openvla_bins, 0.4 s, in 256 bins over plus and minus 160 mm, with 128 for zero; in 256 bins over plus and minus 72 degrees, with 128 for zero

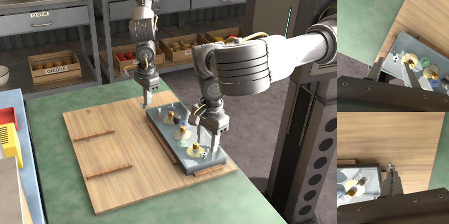R -82 -44 1386, 0 83 55, -57 -46 69, 3. L 118 96 1084, 0 83 55, -63 -43 65, 46. Base. Camera 791, 0 -83 -56

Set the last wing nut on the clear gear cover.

155 93 106 128 133 132 1 128 128 128 128 128 128 107 128 128 128
